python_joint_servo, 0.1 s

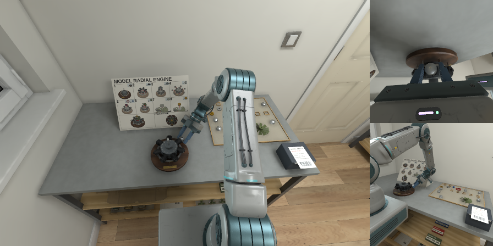R joints 8 59 10 88 28 69 33, 529 110 56, -45 57 -68, -79 -62 1, 38. Torso joints 518. Base. Head -5 48. Camera 2 143 768, 67 -6 -74, -9 -100 0
arm.servo_j([0.144, 1.022, 0.170, 1.531, 0.490, 1.208, 0.573])
arm.gripper.move(0.038)
torso.move(0.518)
base.move(0.000, 0.000, 0.000)
head.move(-0.086, 0.837)

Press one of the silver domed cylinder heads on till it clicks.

arm.servo_j([0.137, 1.005, 0.163, 1.541, 0.485, 1.196, 0.581])
arm.gripper.move(0.044)
